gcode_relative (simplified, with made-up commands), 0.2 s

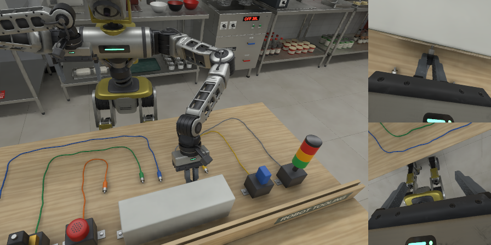R 241 -116 252, 0 0 -100, 0 -100 0, 110. L 595 234 48, 34 5 -94, 14 -99 0, 13. Base. Camera 989 98 687, -72 17 -67, 18 98 6

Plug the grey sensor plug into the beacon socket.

T2 G91 G1 X7.7 Y1.5 Z0.5 A0.0 B-0.4 C0.0 S0.0
